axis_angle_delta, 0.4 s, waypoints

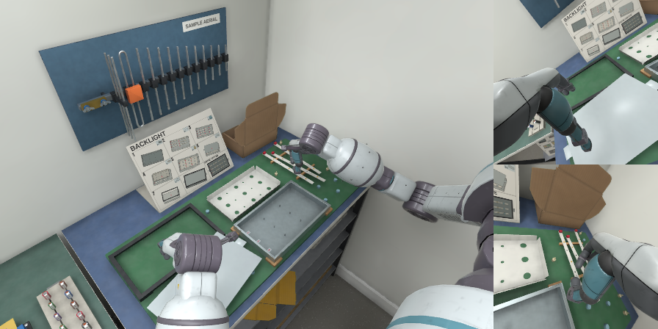R 672 -369 960, -1 1 -100, 73 -68 -1, 14, tips 24 32 134, 27 78 135, 8 54 93. L 592 241 1011, 0 0 -100, -100 0 0, 119, tips 21 14 152, 30 -130 154, 6 -130 154. Base. Camera 162 448 1783, 52 -54 -65, -71 -70 1

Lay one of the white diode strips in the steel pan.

right position: 5.5 -8.2 -3.1; rotation: -0.02 0.00 -1.00 27.8; gripper: 0.8; thumb: 0.0 0.7 -0.1; index: 0.0 0.0 0.0; middle: 0.1 0.0 0.0
left position: 0.0 0.0 0.0; thumb: 0.0 0.0 0.0; index: 0.0 0.0 0.0; middle: 0.0 0.0 0.0
base: 0.0 0.0 0.0
